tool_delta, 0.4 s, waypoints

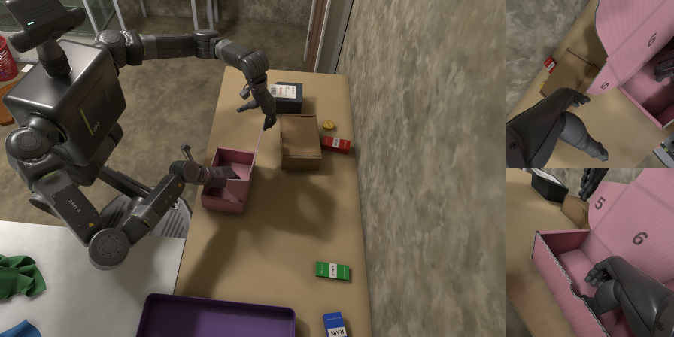R -83 1033 677, 10 99 14, 95 -14 29, 26, tips 15 27 124, 21 68 125, 4 68 126, -12 69 122, -27 71 109. L 14 902 872, -43 89 15, -84 -45 30, 96, tips 15 12 123, 21 -101 126, 4 -106 125, -13 -107 122, -29 -104 102. Base. Camera 1053, 1 81 59, 100 -1 0

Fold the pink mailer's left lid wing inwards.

R498497513500499501503t501496501i500500500m500500500l500500500 L539495498501500501500t500500500i500496498m500500500r500500500l501501500 B500500500
